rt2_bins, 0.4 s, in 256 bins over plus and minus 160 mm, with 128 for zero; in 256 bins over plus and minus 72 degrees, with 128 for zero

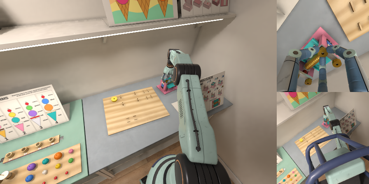R 600 -351 142, -1 0 -100, 95 32 -1, 20, tips 0 -18 146, 16 9 145, -16 8 145. Base. Camera 41 177 754, 63 -28 -72, -40 -91 0

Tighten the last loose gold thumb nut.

0 128 128 128 128 127 47 245 128 128 128 128 128 128 128 128 128 128 128 128
